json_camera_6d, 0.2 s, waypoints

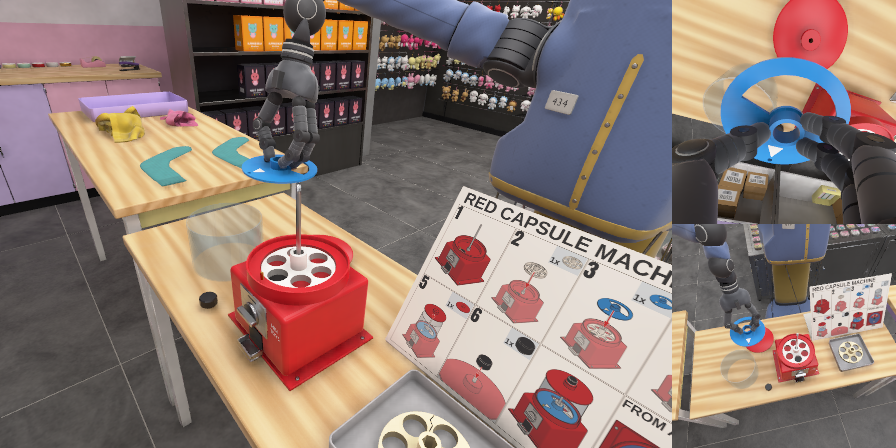R -113 -138 757, -21 95 25, 82 31 -49, 29, tips 0 -26 176, 15 27 178, -15 25 178. Camera 1243, 4 -88 -48
{"arm": {"position": [-0.113, -0.138, 0.757], "rotation": [0.537, -0.099, 0.838, 0.817, 0.309, -0.487], "gripper": 0.029, "thumb": [0.000, -0.026, 0.176], "index": [0.015, 0.027, 0.178], "middle": [-0.015, 0.025, 0.178]}}

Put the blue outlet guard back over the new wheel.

{"arm": {"position": [-0.099, -0.139, 0.702], "rotation": [0.537, -0.091, 0.839, 0.817, 0.304, -0.490], "gripper": 0.015, "thumb": [0.000, -0.016, 0.173], "index": [0.015, 0.018, 0.176], "middle": [-0.015, 0.017, 0.176]}}
